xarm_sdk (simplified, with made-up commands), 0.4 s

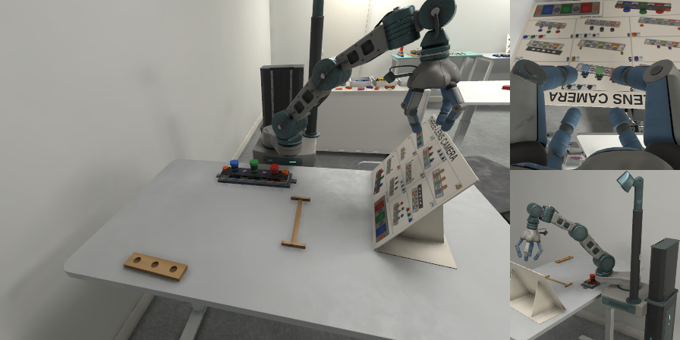R 444 485 304, 13 16 -98, -58 81 5, 66, tips 0 -42 157, 42 0 157, 0 42 158, -42 0 157. Base. Camera 1165 189 568, -82 -23 -52, -23 97 -7
arm.set_servo_cartesian([443.7, 484.9, 304.2, 176.8, 11.2, -144.9])
arm.set_gripper_position(348)
arm.move_thumb(0.0, -42.4, 157.2)
arm.move_index(41.8, 0.0, 157.1)
arm.move_middle(0.0, 42.2, 157.6)
arm.move_ring(-42.2, 0.0, 157.4)
base.move(0.0, 0.0, 0.0)

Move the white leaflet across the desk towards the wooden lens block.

arm.set_servo_cartesian([451.1, 527.9, 302.0, 176.6, 16.9, -138.9])
arm.set_gripper_position(347)
arm.move_index(42.0, 0.0, 156.7)
arm.move_middle(0.0, 41.4, 156.9)
arm.move_ring(-42.6, 0.0, 157.5)
